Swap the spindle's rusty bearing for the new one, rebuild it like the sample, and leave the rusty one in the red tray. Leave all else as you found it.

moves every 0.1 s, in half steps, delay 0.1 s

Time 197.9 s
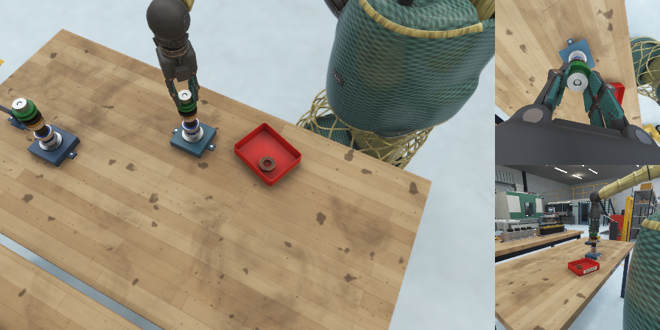C561 R462685407500600500591500541040e503594515

R501500498500412500500
R501500498500404500500
R503502499500404500500
R502500501500404500500
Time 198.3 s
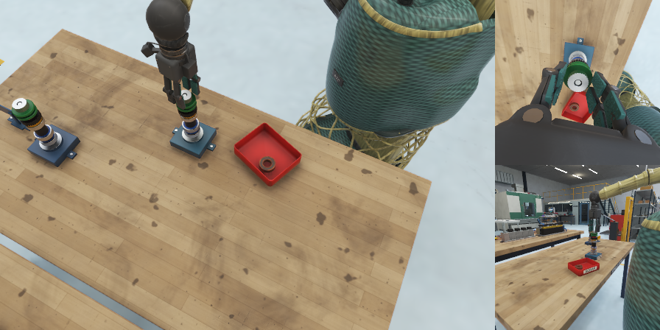C561 R462685407500600500551500586046e494602519

R500500500500404500500
R501500498501404498500
R501502498501404498500
R500500500500404500500
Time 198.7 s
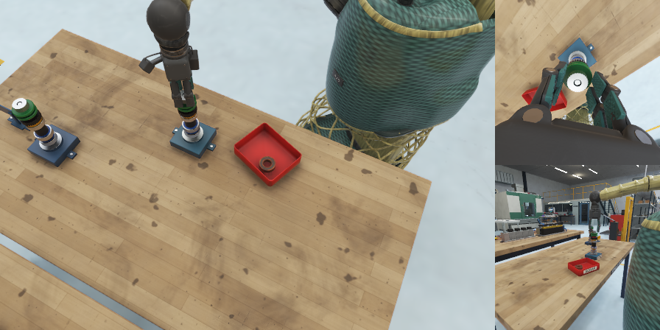C561 R462685407500600500480500598046e485612523

R502500501500402500500
R503500499500404500500
R501500498500404500500
R500500500500404500500
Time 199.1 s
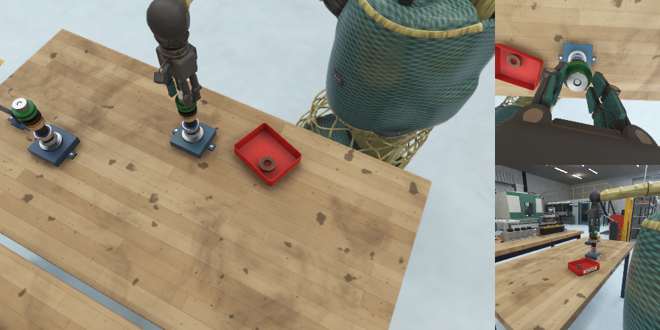C561 R462685407500600500420500560046e479620525

R500500500500404500500
R500500500500404500500
R501500498500406500500
R503500499500422500500e479534497
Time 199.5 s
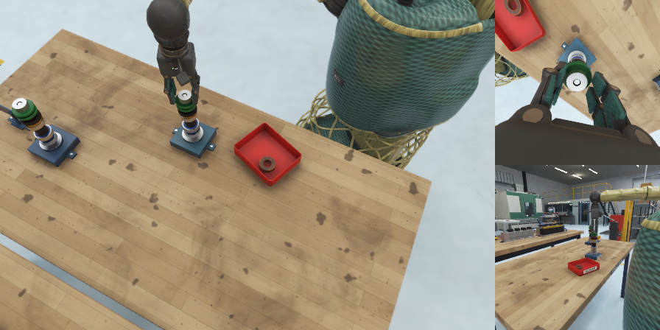C561 R462685407500600500400500491046e474628526

R501502498500446500460
R500500500500490500460
R500498500500534500460
R499498497500568500466
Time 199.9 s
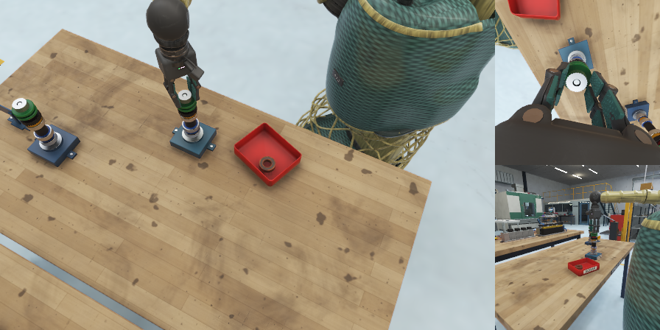C561 R462685407500600500411500455034e471633527

R499498497500588500500
R498498499500594500500
R498498499500596500500
R498498499500596500500
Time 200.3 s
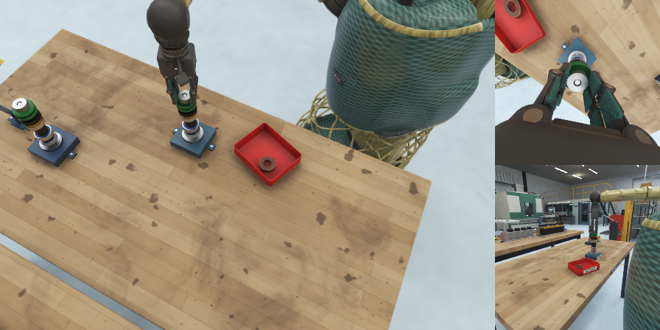C561 R462685407500600500401500511034e474627526

R498498499500596500500
R498498499500596500500
R498498499500596500500
R498498499500598500500
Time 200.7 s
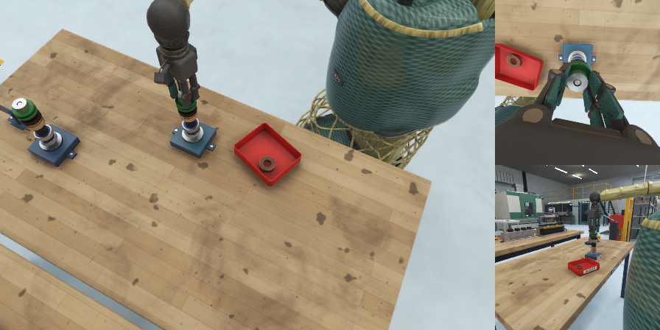C561 R462685407500600500431500573034e480618525

R499498497500600500500e531462489
R498498499500600500500
R498498499499596502500
R498498499501582503500
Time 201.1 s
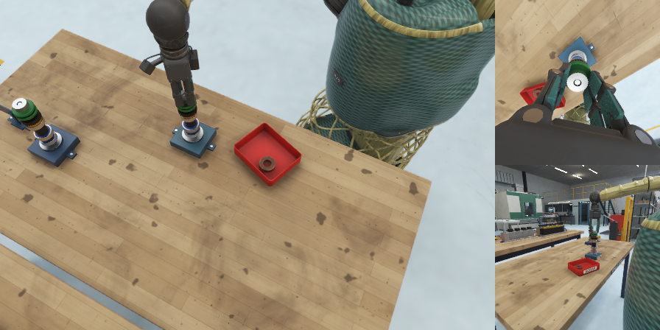C561 R462685407501600500494500600034e486611523

R498498499501562503500
R498498499500536500500
R498498499500516500500
hold
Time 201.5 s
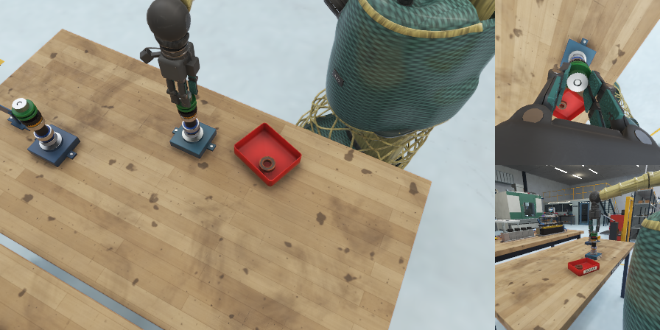C561 R462685407500600500537500593034e491605521

hold
R498498499499504502527
hold
hold
